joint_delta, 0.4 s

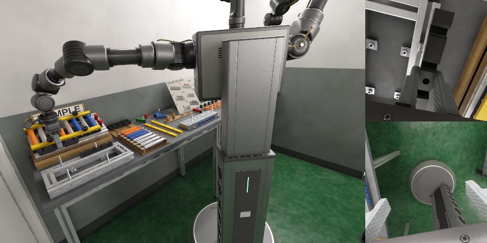R joints 170 34 -146 144 -44 38 -138, 316 -282 423, 0 0 -100, -62 -78 0, 110. L joints 73 112 -112 58 -60 25 -8, 9 845 140, 0 0 -100, 76 65 0, 20. Torso joints 806. Base. Camera -780 267 525, 93 -2 -38, -5 -100 -7

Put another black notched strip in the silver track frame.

L518475444454528531496495 B500500500
